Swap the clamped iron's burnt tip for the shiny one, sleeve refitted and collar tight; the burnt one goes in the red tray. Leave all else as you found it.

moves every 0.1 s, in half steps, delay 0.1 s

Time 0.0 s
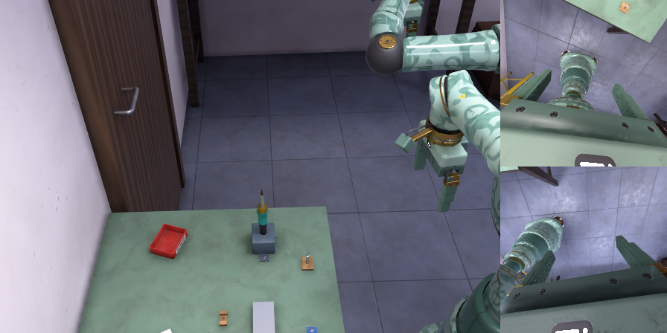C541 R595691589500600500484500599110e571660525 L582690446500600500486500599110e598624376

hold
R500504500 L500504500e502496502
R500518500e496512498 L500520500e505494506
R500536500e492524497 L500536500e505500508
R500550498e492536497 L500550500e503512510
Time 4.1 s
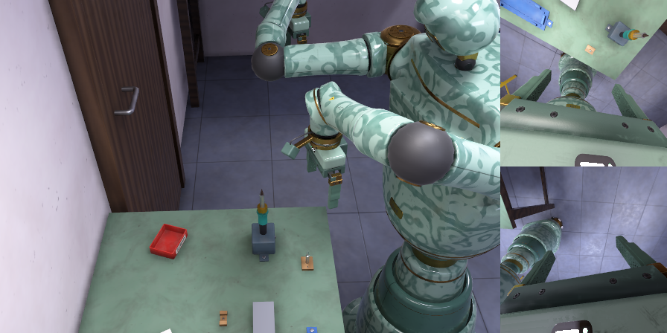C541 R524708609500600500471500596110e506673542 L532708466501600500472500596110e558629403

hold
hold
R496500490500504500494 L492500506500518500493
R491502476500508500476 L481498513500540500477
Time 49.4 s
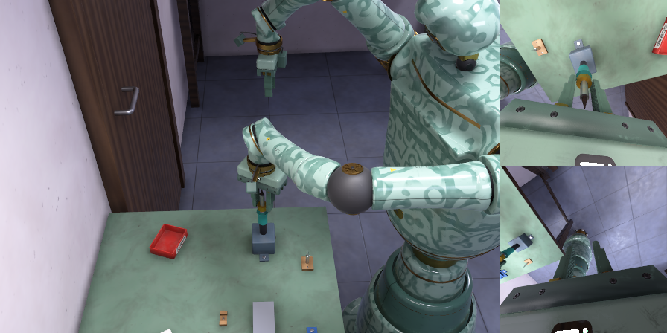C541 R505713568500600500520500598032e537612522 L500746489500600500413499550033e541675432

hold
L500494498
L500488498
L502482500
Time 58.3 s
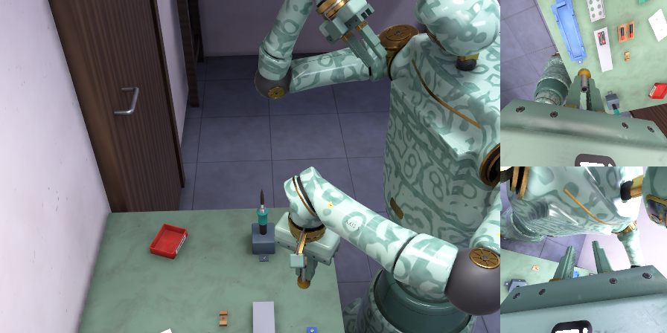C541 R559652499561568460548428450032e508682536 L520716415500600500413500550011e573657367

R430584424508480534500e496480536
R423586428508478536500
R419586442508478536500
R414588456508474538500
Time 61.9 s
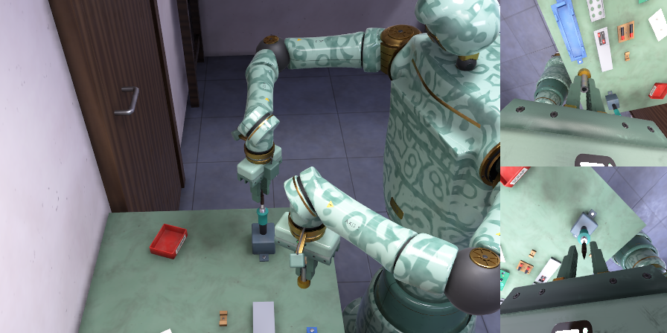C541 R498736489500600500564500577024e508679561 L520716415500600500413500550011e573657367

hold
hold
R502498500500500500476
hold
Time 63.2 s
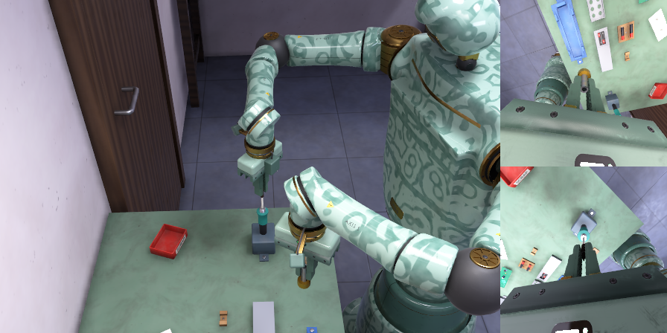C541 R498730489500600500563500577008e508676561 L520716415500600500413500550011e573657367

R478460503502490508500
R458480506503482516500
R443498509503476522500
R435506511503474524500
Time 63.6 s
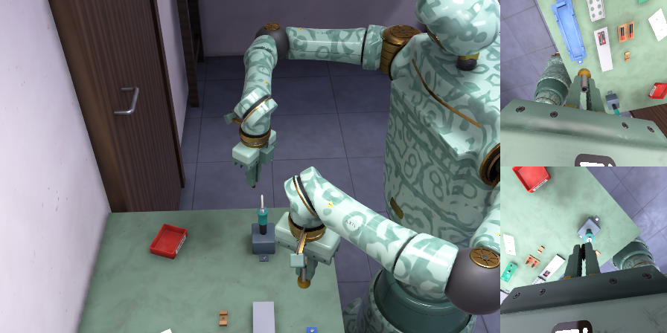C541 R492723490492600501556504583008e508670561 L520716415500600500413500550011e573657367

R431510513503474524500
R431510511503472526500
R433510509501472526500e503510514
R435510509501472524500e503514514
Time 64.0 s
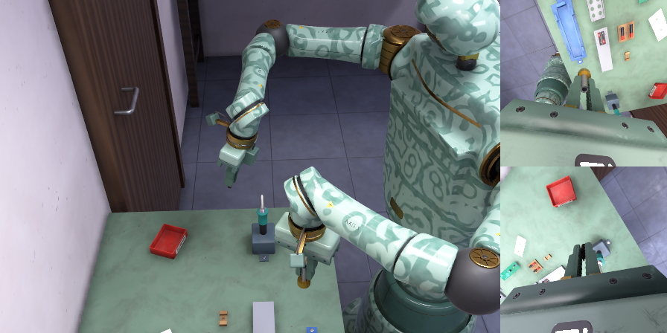C541 R478726492475597499537510592008e508669563 L520716415500600500413500550011e573657367

R435514509503472524500e503516512
R438516507503472526500
R440520505503474526500
R442524503503474524500
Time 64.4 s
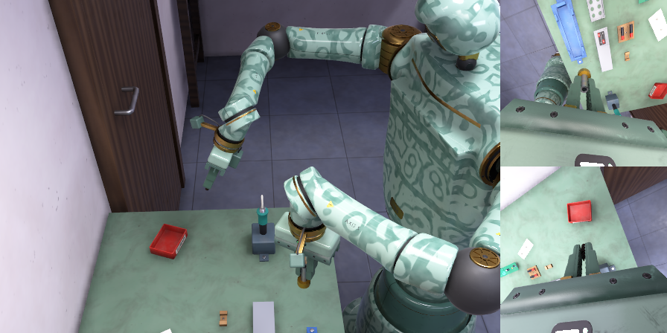C541 R464729494459591494516514598008e509672565 L520716415500600500413500550011e573657367

R440534501501478520500
R436544499501480518500
R430560497501482516500
R430570493501482516500
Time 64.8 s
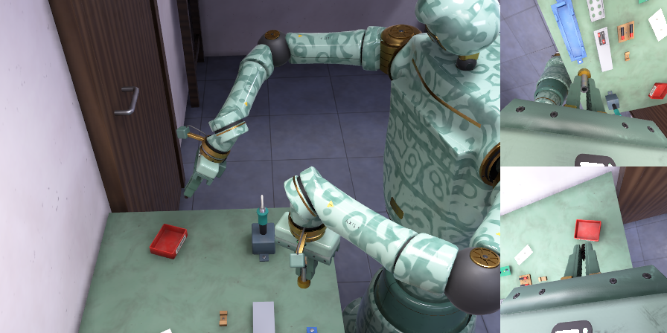C541 R451737494448584488498513599008e509677566 L520716415500600500413500550011e573657367

R432578491501482518500
R436580489501482518500
R440578489499484516500
R448568489499486514500
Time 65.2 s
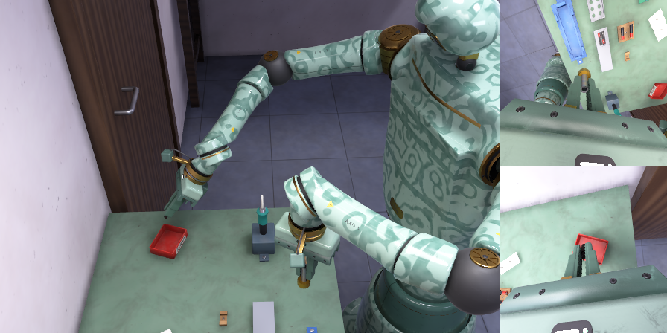C541 R436753492440578482484510598008e510688559 L520716415500600500413500550011e573657367

R462550492500488510500
R478532495500492506500
R490514498
hold
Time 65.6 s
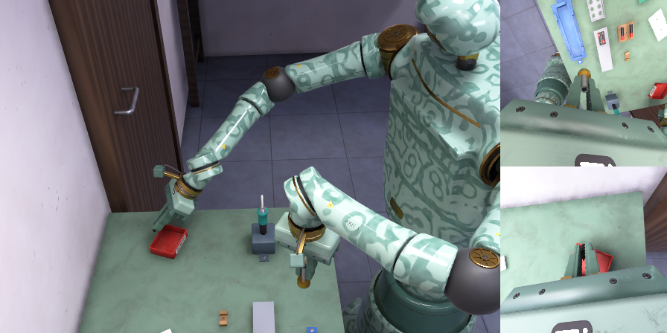C541 R429763491437574478477509597008e511696552 L520716415500600500414500550011e573657367

hold
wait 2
R504510498
R506524496
R506538496
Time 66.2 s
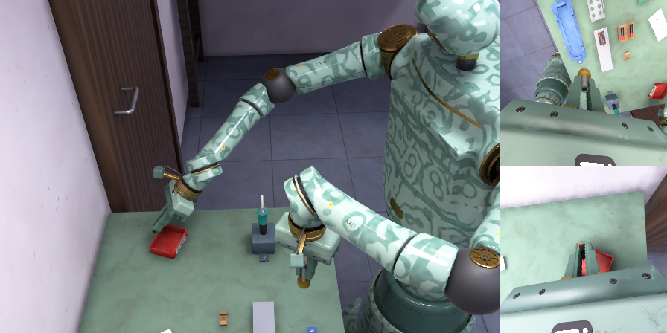C541 R429764491437574478477509597008e511697551 L520716415500600500413500550011e573657367

R508546496
R508542496
R506532496500500500518
R502516498
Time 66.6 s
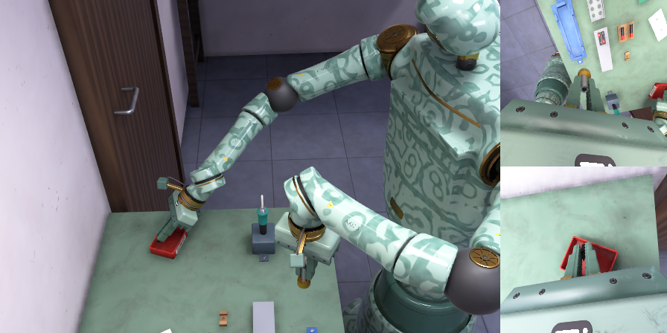C541 R430773490437574478477509597008e513702547 L520716415500600500413500550011e573657367

R502506500
hold
hold
hold
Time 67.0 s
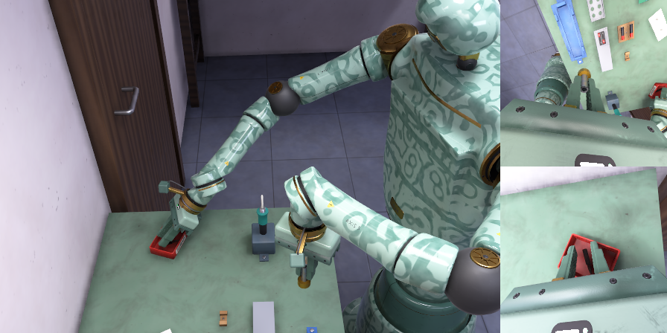C541 R430774489437574478477509597026e513703546 L520716415500600500413500550011e573657367

hold
R504490502
R506474502
R510446504
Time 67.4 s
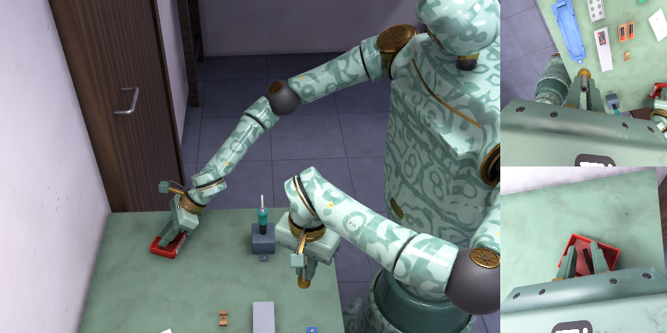C541 R431774489437574478477509597026e513702547 L520716415500600500413500550011e573657367

R518426507500502500500
R532410510500506496500
R545408512498512490504
R559410515497516484500
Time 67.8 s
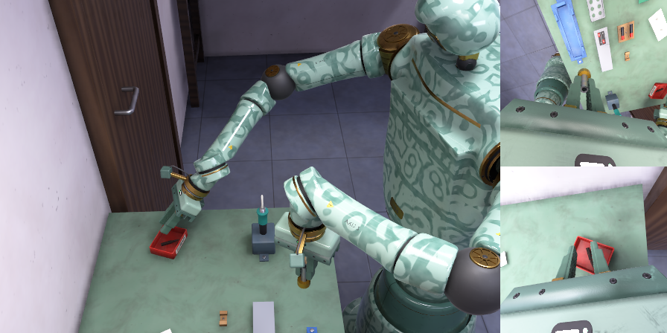C541 R434760491437575479479509597026e511694556 L520716415500600500413500550011e573657367

R567416515497520482506e496450542
R571418516499520482500
R571422516499520480500
R578424510499522480500
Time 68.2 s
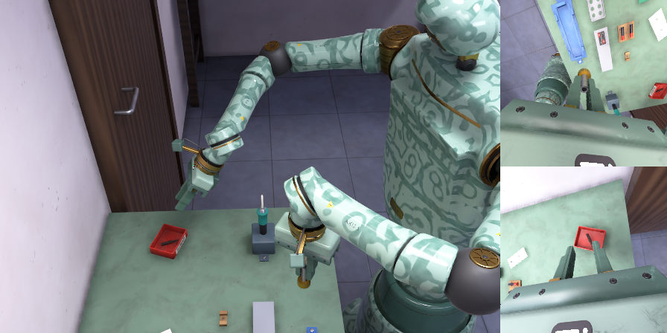C541 R447743494444581485493513599032e510683566 L520716415500600500413500550011e573658367

R584432502499522480500
R590444494499524478500
R595456489497526476500
R601468479497528474500
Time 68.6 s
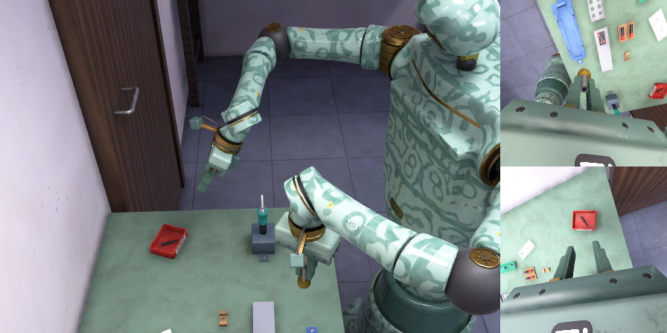C541 R462730495452587491507514599032e510673568 L520716415500600500413500550011e573658367

R604478471497528474500
R608484465499528474500
R608488463497526476500
R606492461497526476500
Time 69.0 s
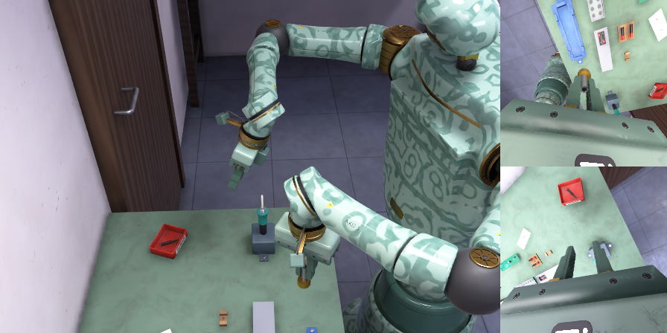C541 R485724489469595498531512594032e508669563 L520716415500600500413500550011e573658367

R604498463497528474500e492518452
R598508463497528474500e494530452
R592522464497526476500e496540456
R580544466499518482500e500548460
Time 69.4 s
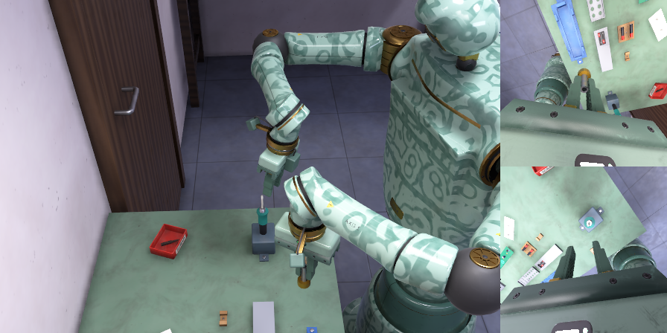C541 R507723481486599500551507586032e507672553 L520716415500600500413500550011e573658367

R570564469499512488500e504560462
R559582473498510490500
R547592476498508492500
R531592481498506494500
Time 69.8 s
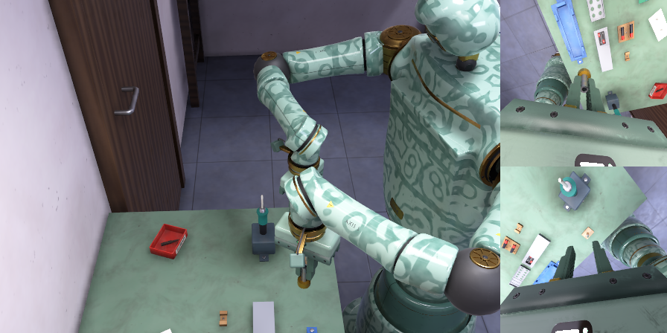C541 R521736475496600501561502579032e507683545 L520716415500600500413500550011e573658367

R521590489498504496500
R512586495
R506578498
R502558500
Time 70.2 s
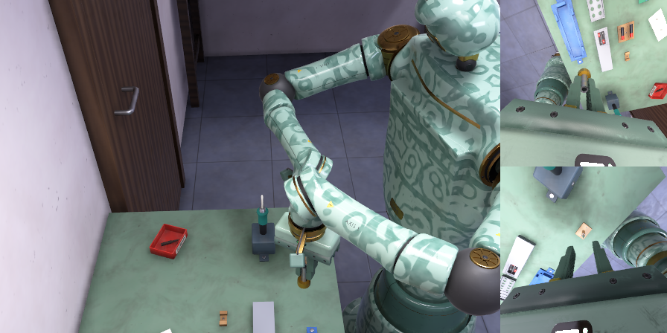C541 R526755472500600501563500577032e510696542 L520716415500600500413500550011e573658367

R500536502e504510502
R500518502
hold
hold
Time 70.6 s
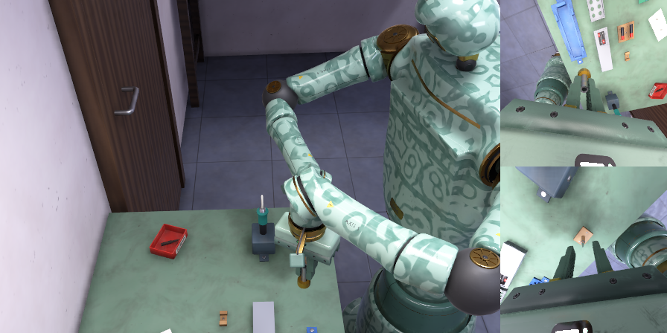C541 R526764472500600500563500577032e512699542 L520716415500600500413500550011e573658367

hold
R502508500500500500497
R500520500500500500492
R500534500
R498542500
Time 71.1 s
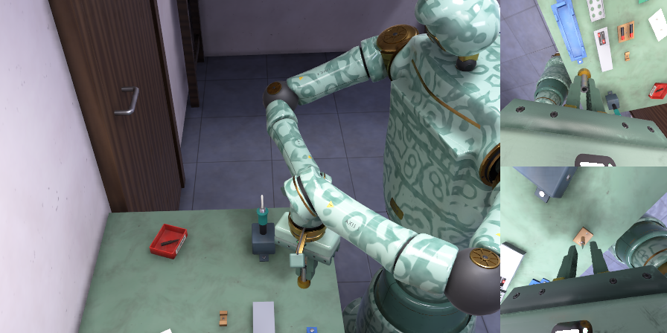C541 R526766472500600500563500577024e512701542 L520716415500600500413500550011e573658367

R500540502
R500528502
R502514500
hold
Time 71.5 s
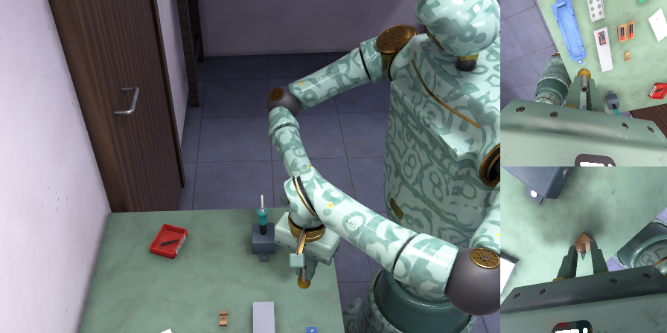C541 R526774472500600500563500577024e514705542 L520716415500600500413500550011e573658367

hold
R500498502500500500476
hold
hold
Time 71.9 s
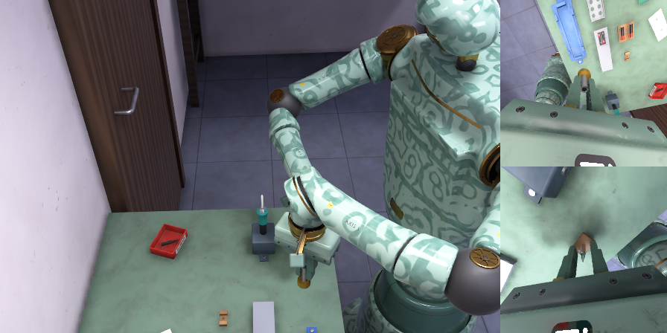C541 R526775472500600500563500577022e514705542 L520716415500600500413500550011e573658367

hold
hold
R502488500
R502476500
R500462500
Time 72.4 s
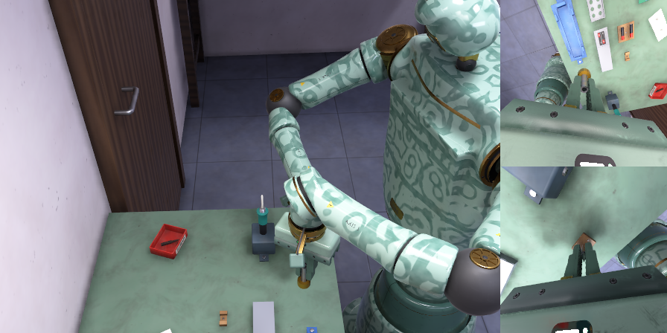C541 R526774472500600500563500577008e514704542 L520716415500600500413500550011e573658367

R500452500
R500432500
R502414500
R500398500e482446501
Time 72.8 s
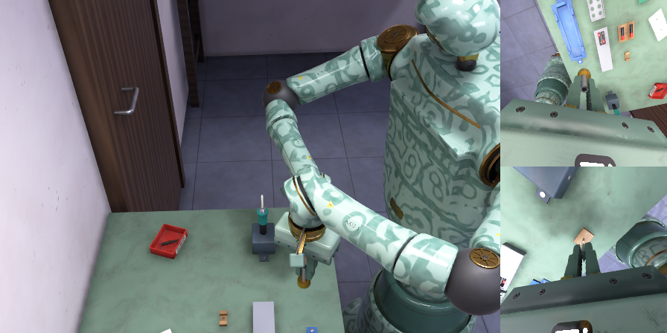C541 R526764472500600500563500577008e511698542 L520716415500600500413500550011e573658367

R500392502e484442501
R492390506e484434505
R481394513e487436511
R459408526e490440532
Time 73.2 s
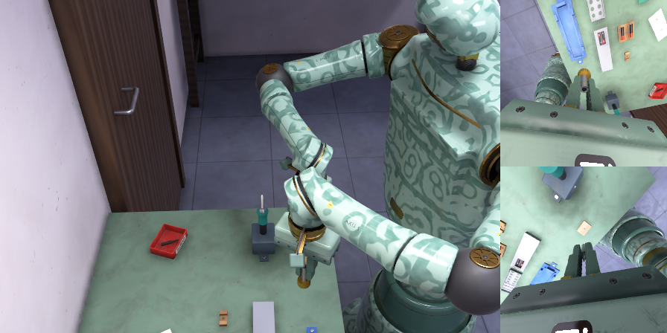C541 R525742472499600500563501577008e508686543 L520716415500600500413500550011e573658367

R438424539
R421448550
R415468554
R419482552
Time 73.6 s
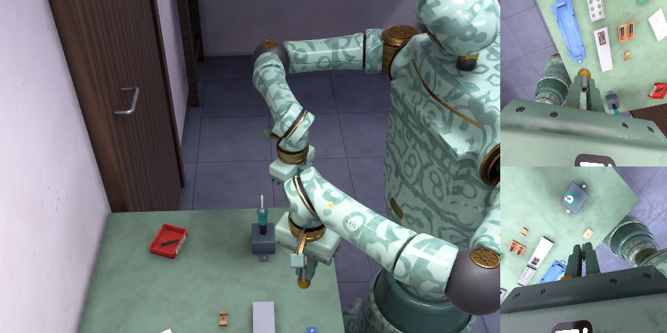C541 R516727478500600500563500578008e507675552 L520716415500600500413500550011e573658367

R434494543
R457508528
R477522513
R492528506
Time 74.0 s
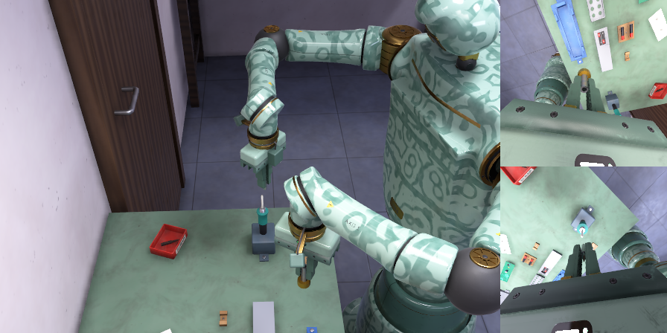C541 R500724488500600500563500578008e508672561 L520716415500600500413500550011e573658367

R498524502
R502514500
hold
R502500500
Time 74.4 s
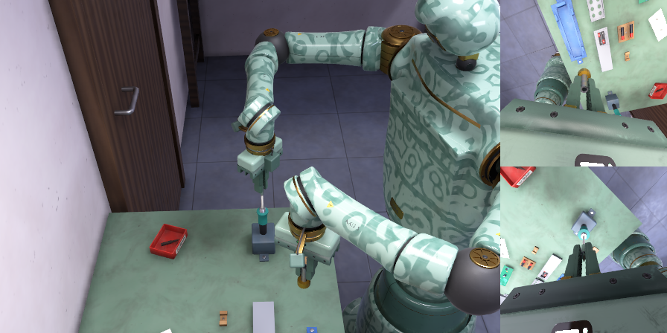C541 R498729489500600500563500577008e508674561 L520716415500600500413500550011e573657367

hold
hold
R500504502
R500508502
R500512500
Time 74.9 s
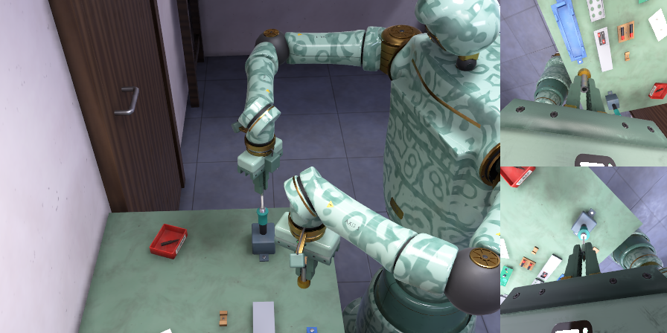C541 R498730489500600500563500578008e508674561 L520716415500600500413500550011e573657367

R500510500
hold
hold
hold
R502506500
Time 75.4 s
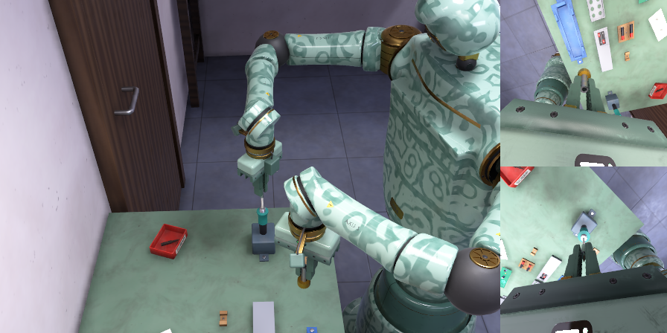C541 R498732489500600500563500578008e508676561 L520716415500600500413500550011e573657367

R502514500
R500520500
R500522500
R502520500
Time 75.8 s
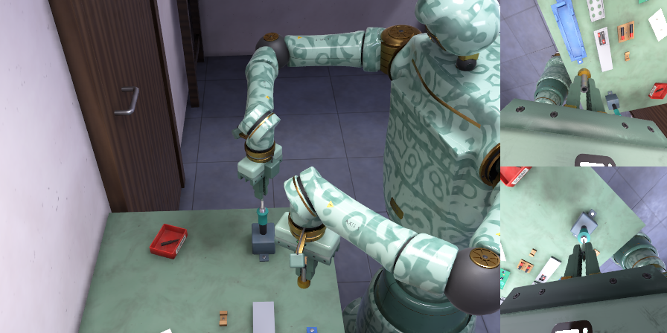C541 R498735489500600500563500578008e508677561 L520716415500600500413500550011e573658367

R502516500500500500518
hold
hold
hold
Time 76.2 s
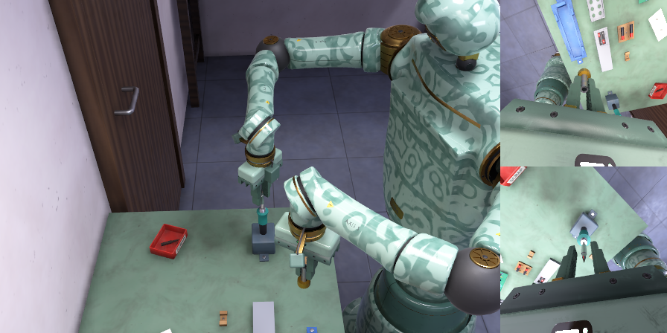C541 R498738489500600500563500578026e508679561 L520716415500600500413500550011e573658367

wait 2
R500488502
R500470502
R500442500e498474502
R502422506
R502426536500496500500
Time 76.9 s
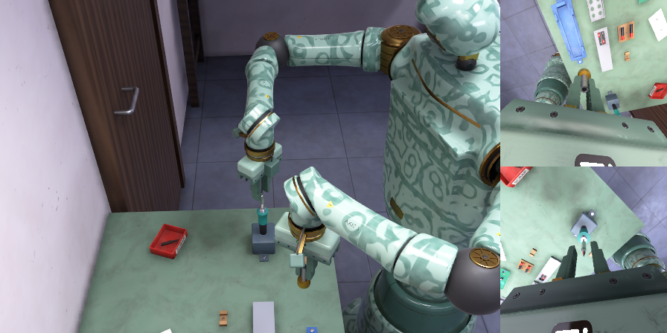C541 R498731489500600500563500578026e508676561 L520716415500600500413500550011e573658367

R503442570500490500500 L500498502
R503464594500486500500 L497498514
R505480606502484500500 L495498528
R506488612502484498500 L490498550
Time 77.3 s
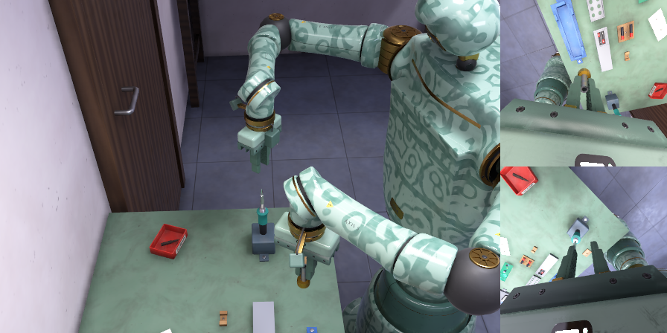C541 R498720499499600499559501580026e511668573 L519716415500600500413500550011e573657368

R505490610502484498500 L482496571
R505490612500484498500 L478494589
R504490612500484498500 L475494599
R505488610502484500500 L473496603
